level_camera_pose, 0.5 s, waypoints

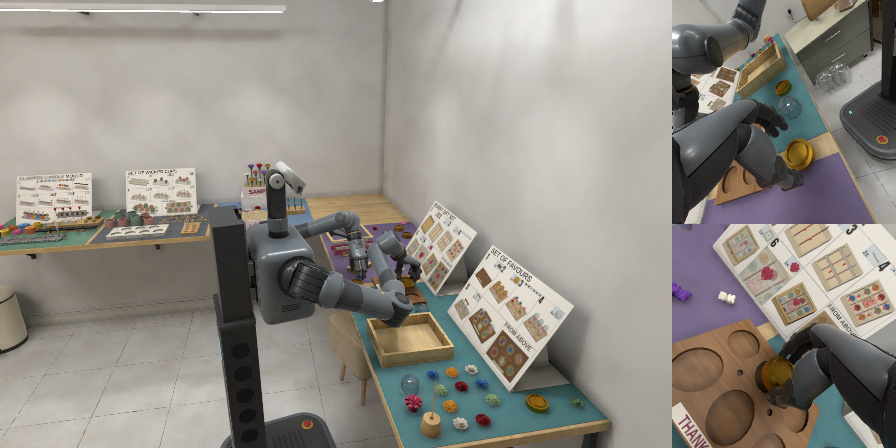R 279 819 1528, 1 100 -2, 87 1 50, 49, tips 17 14 123, 26 79 125, 6 79 124, -13 42 57. L 76 811 1583, 0 100 0, -35 0 94, 68, tips 17 -4 124, 27 -89 124, 6 -89 124, -13 -40 67. Base. Camera 871, 0 35 94, 100 1 0
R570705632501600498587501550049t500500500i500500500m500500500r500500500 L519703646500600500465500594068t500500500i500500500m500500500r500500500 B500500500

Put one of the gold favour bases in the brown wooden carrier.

R570706632504600493587500550034t501514498i499493499m500493498r500499501 Lr500500499
